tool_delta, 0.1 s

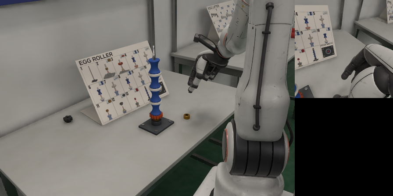R 157 448 1006, -44 90 4, 10 0 100, 26, tips 21 34 176, 22 99 178, 9 62 105, -14 57 94, -30 55 84. Base. Camera 617, -2 44 90, 100 5 0

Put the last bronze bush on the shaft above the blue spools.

R477513522504499492501t500500500i500500500m500500500r500500499l500500500 B500500500
